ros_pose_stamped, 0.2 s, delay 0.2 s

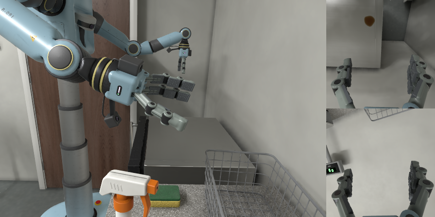R 512 -711 1235, 95 -14 -29, 20 96 19, 104. L 615 242 1180, 0 0 -100, 0 100 0, 104. Camera 451 -1063 1340, 4 95 -30, 100 -3 4
right_pose: {position: {x: 0.5118, y: -0.7113, z: 1.2353}, orientation: {x: 0.140, y: 0.791, z: 0.017, w: 0.595}}
right_gripper: {position: 0.1040}
left_pose: {position: {x: 0.6153, y: 0.2418, z: 1.1802}, orientation: {x: 0.000, y: -1.000, z: 0.000, w: 0.001}}
left_gripper: {position: 0.1040}

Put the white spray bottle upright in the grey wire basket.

right_pose: {position: {x: 0.4153, y: -0.7724, z: 1.2044}, orientation: {x: 0.089, y: 0.716, z: -0.034, w: 0.691}}
left_pose: {position: {x: 0.6143, y: 0.2409, z: 1.1806}, orientation: {x: 0.000, y: -1.000, z: 0.000, w: 0.000}}
